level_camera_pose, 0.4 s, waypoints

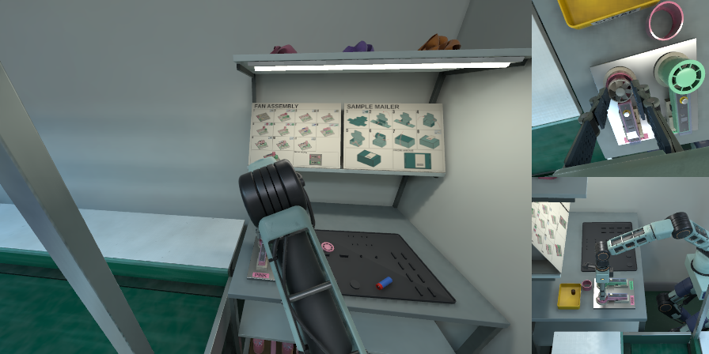R -2 533 586, 0 100 0, 99 0 -11, 39. Camera 604, 0 42 91, 100 0 0
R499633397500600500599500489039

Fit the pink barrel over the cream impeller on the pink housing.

R499637397500600500599500489029
